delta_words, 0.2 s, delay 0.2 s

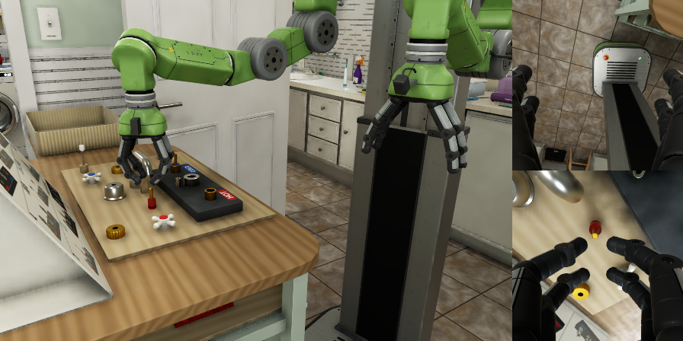R -228 313 834, 1 100 1, 100 -1 -6, 19, tips 18 -17 147, 18 17 147, -18 17 146, -18 -17 146. L 264 207 671, 0 100 0, -73 0 68, 126, tips 18 74 147, 18 -74 147, -18 -74 147, -18 74 147. Base. Camera 406, 0 34 94, 100 -1 0

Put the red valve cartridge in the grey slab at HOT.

R left 2 down 6 near 1 tipaway 0 open 1i500500500m500500500r500500500 L right 0 B500500500
